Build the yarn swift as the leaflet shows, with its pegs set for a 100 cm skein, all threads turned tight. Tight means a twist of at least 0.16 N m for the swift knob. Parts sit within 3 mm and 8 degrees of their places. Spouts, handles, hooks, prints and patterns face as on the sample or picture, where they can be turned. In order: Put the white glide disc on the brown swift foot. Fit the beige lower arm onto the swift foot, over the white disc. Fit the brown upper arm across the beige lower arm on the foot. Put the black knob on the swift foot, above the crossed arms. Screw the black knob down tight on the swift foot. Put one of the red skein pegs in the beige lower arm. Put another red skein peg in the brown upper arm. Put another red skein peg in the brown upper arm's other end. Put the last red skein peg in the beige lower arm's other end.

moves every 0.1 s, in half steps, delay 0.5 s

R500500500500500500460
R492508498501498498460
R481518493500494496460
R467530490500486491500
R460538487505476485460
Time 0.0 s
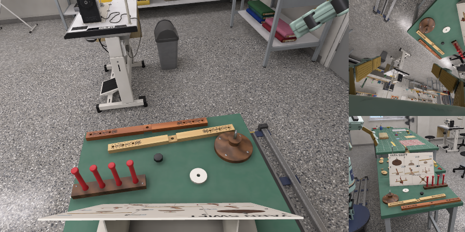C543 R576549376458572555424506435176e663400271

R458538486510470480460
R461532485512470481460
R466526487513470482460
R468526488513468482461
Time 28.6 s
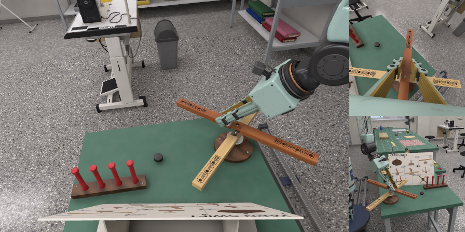C543 R535626379451579538561500579029e589442335

R500514500
hold
hold
hold
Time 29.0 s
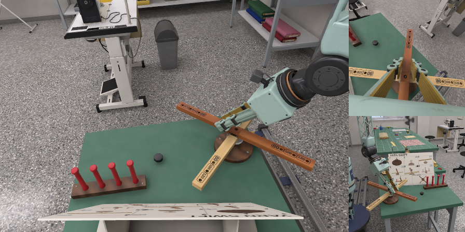C543 R535631379451578539562500579029e585447338

R500504500
R500508500
hold
R500502500500500500518
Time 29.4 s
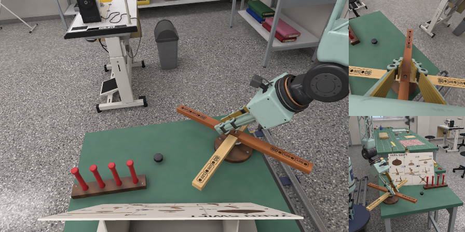C543 R535634379451578539562500579029e583451340

R500502500
hold
hold
hold
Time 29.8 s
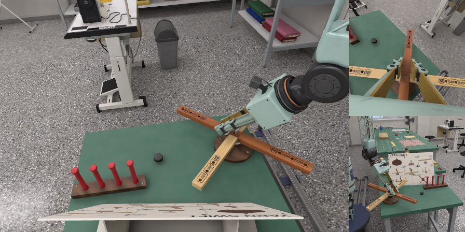C543 R535635379451578539562500579029e582451340

hold
R500496500
R498482499502500501500
R496466498
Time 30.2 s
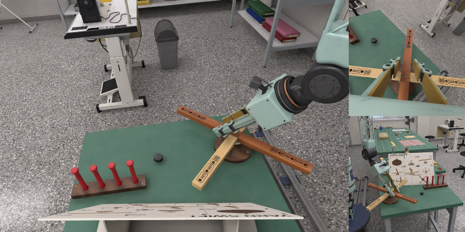C543 R535635379451578539562500579047e582451341

R480448495503492495500
R460442491502484487500
R437458484497478479500
R422482481496476473500
R416502480492474471500
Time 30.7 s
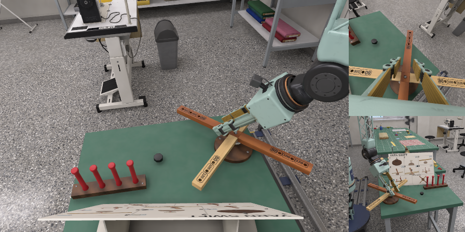C543 R534634379451578539562500579047e583450340

R420510478492474471500
R423518479491476473500
R424524478489476472500
R428526479489476472500
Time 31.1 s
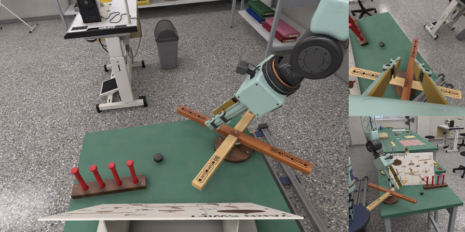C543 R524623376455583533551493586047e588440329

R426528474488476474500
R428532475488476476500
R432532479488476476500
R431536477487478478500
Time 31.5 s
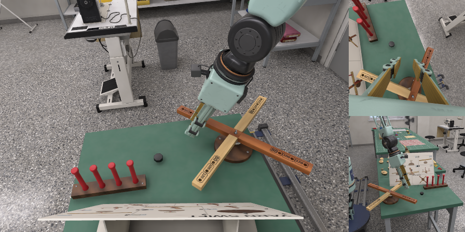C543 R507626371469593520533490594047e581442324

R435536478488480480500
R450532484492486489500
R467524490497492496500
R487510496
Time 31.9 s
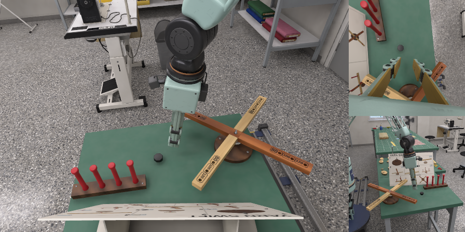C543 R492632367488599508513493599047e567454323

R495504497
hold
hold
R500512500499500502500
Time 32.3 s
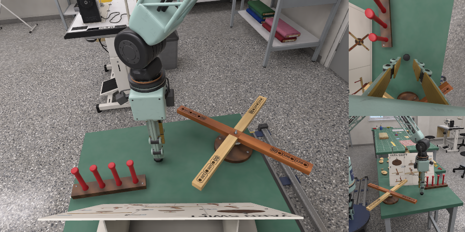C543 R480639362502600500500500600047e553470324

R500522500499498502500
R497536501
R498544499499498502500
R498540499
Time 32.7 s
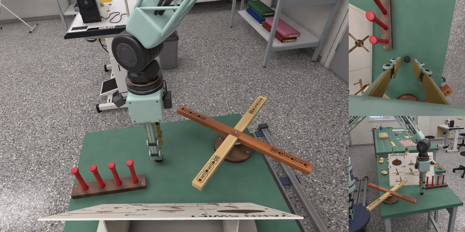C543 R478640362501600500499500600047e551471324

R500528500
hold
hold
hold
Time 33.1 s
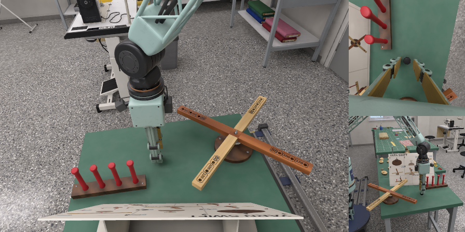C543 R478645362500600500498500600047e550474325

R500500500502500501473
hold
hold
hold
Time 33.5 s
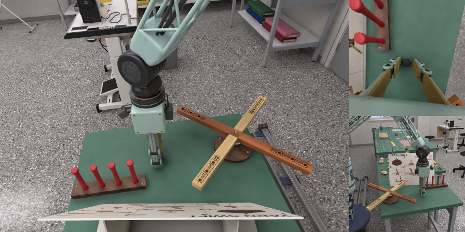C543 R478650362499600499498501600047e548478326

hold
hold
hold
hold
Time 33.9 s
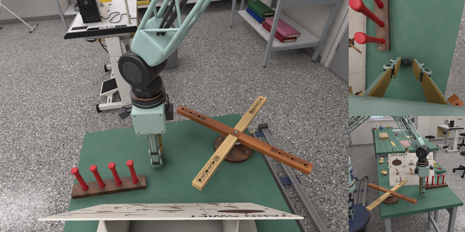C543 R478650362499600500498500600040e548477326

R506486501498498499500
R514470503498494499500
R535460506500484500500
R551462510500474500500
R562468511498466499500
R560472510499464497500
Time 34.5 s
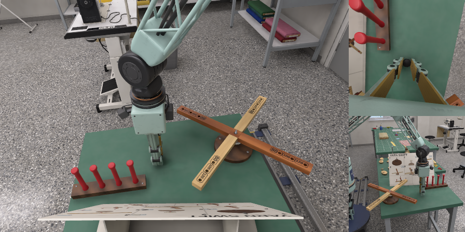C543 R478650362499600500498500600029e548477326

R560476510500462496500
R561476508500462496500
R562476511499462497500
R562478511499462497500
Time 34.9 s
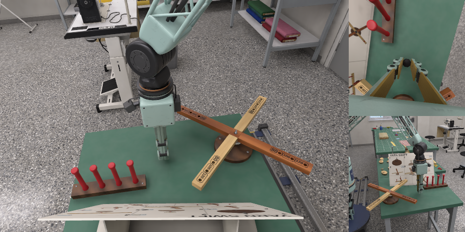C543 R483644363499600500489500599029e554470326

R562478511499462497500
R563480509500462496500
R561480508500462496500
R560480510499462497500
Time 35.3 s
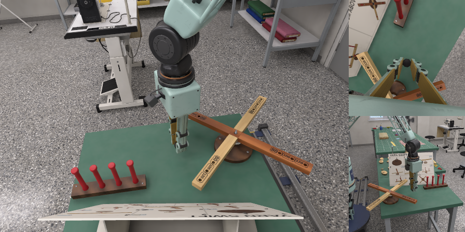C543 R496638365499600500463499593029e562461327

R562480511499462497500
R563480509499462497500
R563482509501462498500
R563482509501462498500
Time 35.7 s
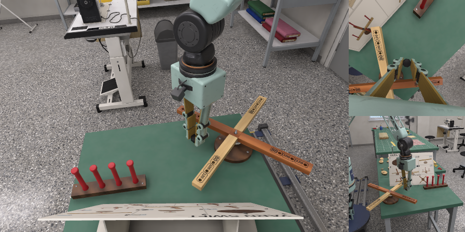C543 R509633367499600499438500578029e571454329

R565484508500464496500
R564488510500468496500
R552496508499478497500
R535506506501490498500
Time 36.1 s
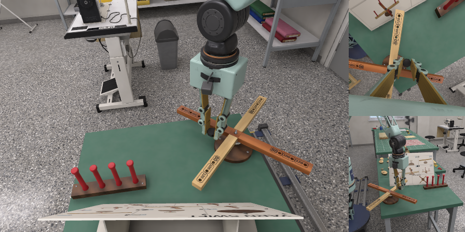C543 R524629370499600499416500554029e579447330

R517506502
hold
hold
hold
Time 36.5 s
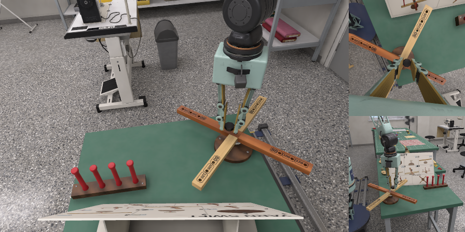C543 R536625371499600500405499532029e587441331

R498508499
R496516498
R496522498
R500520500
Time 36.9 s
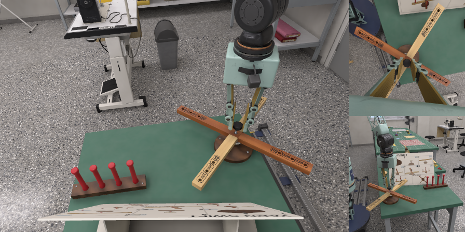C543 R543626372500600500403500525029e589441332

R500512500
R500504500500506500500
R500504500500534500500
R500504500499564502500
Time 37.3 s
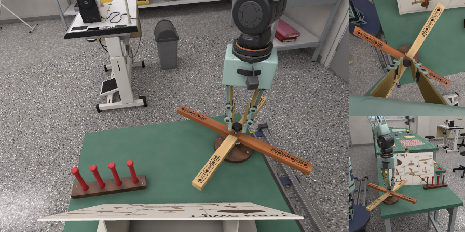C543 R542628372500600500403500526029e588442333

R500504500500578500500
R500504500500580500500
R500504500500582500500
R500504500500582500500
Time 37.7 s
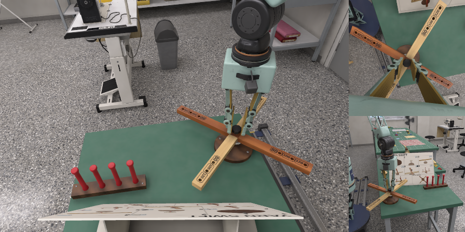C543 R542630372501600500404500527029e587443334

R501504498500582500500
R501504498500582500500
R501504498500582500500
R501504498500582500500
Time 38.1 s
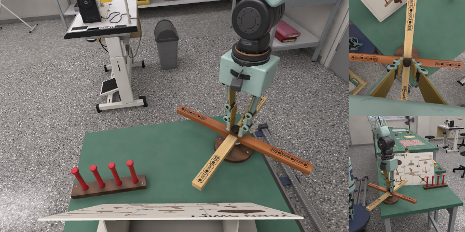C543 R542630372500600500425500566029e587443334

R501504498500582500500
R501504498500582500500
R501504498500582500500
R502504496500582500500
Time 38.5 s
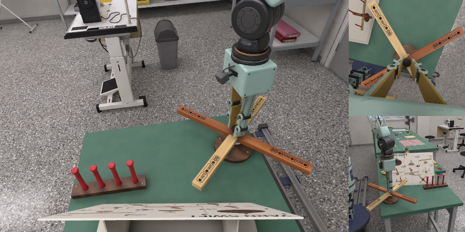C543 R542630373500600500483500599029e587443334

R502504496500582500500
R502504496500582500500
R502504496500582500500
R502504496500582500500
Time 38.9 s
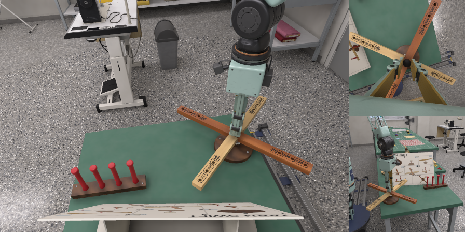C543 R542630373500600500542500591029e587443334

R500504496500582500500
R500504496499582502500
R500504496500582500500
R499504497500582500500
